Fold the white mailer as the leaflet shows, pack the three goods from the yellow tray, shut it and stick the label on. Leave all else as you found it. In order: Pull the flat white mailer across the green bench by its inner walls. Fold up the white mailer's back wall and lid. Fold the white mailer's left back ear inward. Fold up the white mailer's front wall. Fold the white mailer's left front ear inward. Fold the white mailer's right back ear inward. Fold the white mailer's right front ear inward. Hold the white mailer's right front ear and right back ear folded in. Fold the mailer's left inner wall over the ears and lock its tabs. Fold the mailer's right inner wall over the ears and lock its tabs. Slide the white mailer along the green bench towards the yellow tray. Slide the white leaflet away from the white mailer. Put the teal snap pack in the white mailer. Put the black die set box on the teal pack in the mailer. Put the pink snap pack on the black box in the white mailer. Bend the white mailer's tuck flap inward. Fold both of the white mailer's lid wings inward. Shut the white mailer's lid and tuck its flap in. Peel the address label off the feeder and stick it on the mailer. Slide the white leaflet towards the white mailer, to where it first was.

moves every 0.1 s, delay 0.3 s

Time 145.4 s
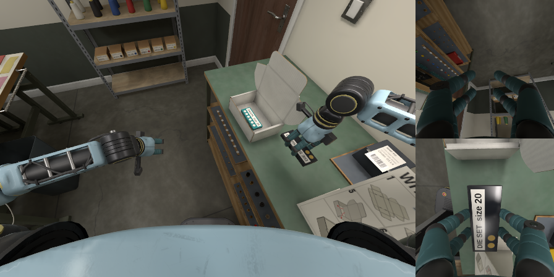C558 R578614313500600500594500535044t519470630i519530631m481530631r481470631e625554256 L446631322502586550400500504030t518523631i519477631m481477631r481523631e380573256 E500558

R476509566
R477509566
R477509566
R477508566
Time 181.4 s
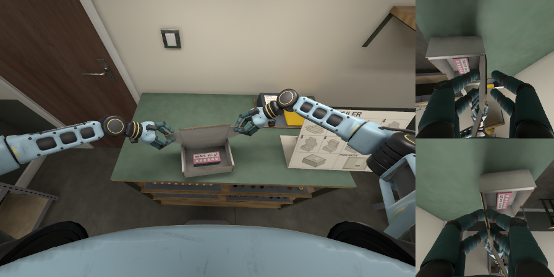C558 R534637347433574499501500400000t518495630i519507631m481513630r481500626e605574281 L460637336564572527478483596020t518518631i519482631m481482631r481518631e382563267 E500558

Lt500496500i500505500m500505500r500495500
Lt500496500i500505500m500505500r500495500
Lt500496500i500505500m500505500r500495500
Lt500496500i500505500m500505500r500495500
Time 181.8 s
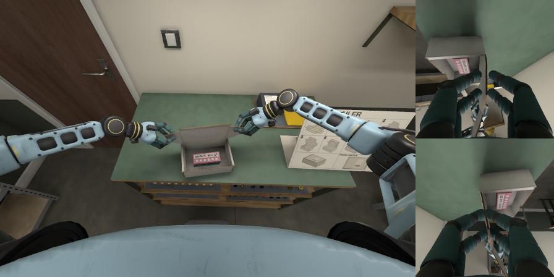C558 R534637347433574499501501400000t518495630i519507631m481513630r481500626e605574281 L460638336564572527478483596010t518514631i519488631m481487631r481513631e382564267 E500558

Lt500498499i500504498m500505498r500495498
Lt500490495i500515492m500517491r500484491
Lt500483490i500525484m500527483r500474483
R500500498498505500500 L501499499498496499500t500481489i500527481m500529480r500471480
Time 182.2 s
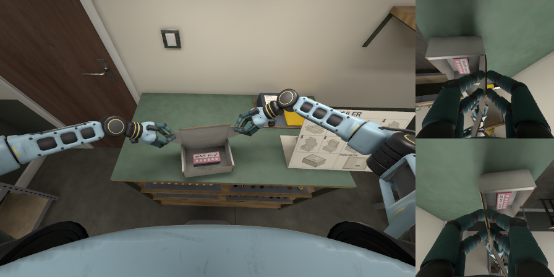C558 R534637347433574499501501400000t518495630i519507631m481513630r481500626e605574281 L460638336564572527478483596000t518510631i519493631m481492632r481508632e382564267 E500558

R500499497494515501500 L502498500494487497500r500472481e500494503
R499499495490525501500 L503498501490477496500t500483491i500526483
R498499493488533501500 L505497502488470496500r500473482
R497499491488537501500 L508497501489467497500m500528481
R496499489489540501500e517486486 L510497499490466498500
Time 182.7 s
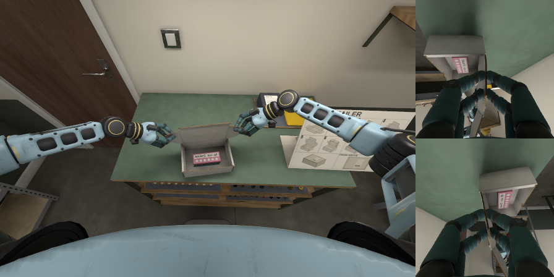C558 R534637347433574503493497400000t518495630i519507631m481513630r481500626e606574280 L460638336563572529471487595000t518508630i519495630m481493631r481506630e382563267 E500558

R494499487492541501500 L512497498492466498500
R493499485495541500500 L514498498495466499500
R490500482498540500500 L515499497499465500500
R488501481501541501500 L516499496502464500500
